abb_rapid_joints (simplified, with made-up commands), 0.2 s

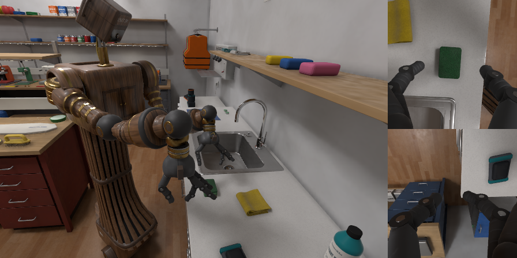R joints 72 -4 40 -6 -109 -46, 763 -212 1172, 7 -7 -100, 67 74 0, 31, tips 0 -25 145, 23 101 131, 0 23 147, -23 101 131. L joints 34 -7 94 12 -107 53, 659 114 1078, 32 -32 -89, -71 -70 0, 83, tips 0 51 145, 23 -102 129, 0 -50 147, -23 -102 129. Torso joints 866. Camera 1066 -533 1609, -56 71 -43, 78 63 2
T_ROB_R: MoveAbsJ [72.4,-3.7,40.5,-5.7,-109.0,-46.1], v10, fine, tool0;
T_ROB_R: g_MoveTo 30.6;
T_ROB_R: Set_thumb [0.0,-24.9,145.1];
T_ROB_R: Set_index [23.0,100.9,130.7];
T_ROB_R: Set_middle [0.0,23.4,146.7];
T_ROB_R: Set_ring [-23.0,100.8,130.8];
T_ROB_L: MoveAbsJ [34.2,-7.4,93.6,12.2,-107.2,53.5], v10, fine, tool0;
T_ROB_L: g_MoveTo 83.1;
T_ROB_L: Set_thumb [0.0,51.2,144.7];
T_ROB_L: Set_index [23.0,-102.4,129.0];
T_ROB_L: Set_middle [0.0,-49.6,146.7];
T_ROB_L: Set_ring [-23.0,-102.4,129.0];
Set_torso [866.1];

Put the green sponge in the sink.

T_ROB_R: Set_thumb [0.0,-24.8,145.1];
T_ROB_R: Set_index [23.0,103.1,129.3];
T_ROB_R: Set_middle [0.0,23.2,146.8];
T_ROB_R: Set_ring [-23.0,103.1,129.3];
T_ROB_L: MoveAbsJ [33.3,-8.5,88.9,8.0,-104.7,51.7], v200, fine, tool0;
T_ROB_L: g_MoveTo 83.6;
T_ROB_L: Set_thumb [0.0,51.4,144.5];
T_ROB_L: Set_index [23.0,-103.2,129.4];
T_ROB_L: Set_middle [0.0,-49.7,146.6];
T_ROB_L: Set_ring [-23.0,-103.2,129.4];
